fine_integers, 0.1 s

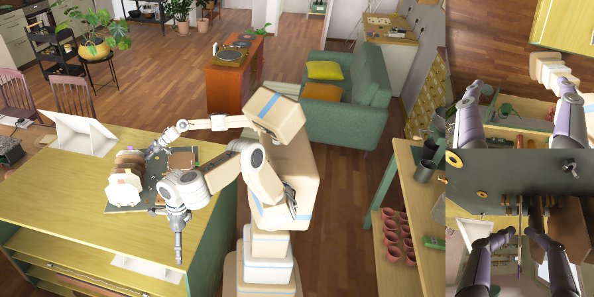R 705 -337 115, 76 9 -65, -10 99 1, 14, tips 0 -15 146, 0 15 147. L 340 426 442, 0 0 -100, 0 -100 0, 126, tips 0 75 146, 0 -74 147. Base. Camera 182 969 1241, 4 -78 -63, -100 -4 -1
70452,-33717,11464,-1127,22714,669,1385,0,-1522,14624,0,1524,14680,33994,42576,44195,31409,5,-30,12610,0,7454,14602,0,-7408,14653,0,0,0

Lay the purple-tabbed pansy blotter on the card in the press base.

70915,-33641,11027,-1119,22694,642,1392,0,-1592,14626,0,1544,14678,33972,42573,44198,31412,4,-31,12610,0,7454,14602,0,-7408,14653,-3,-3,-3
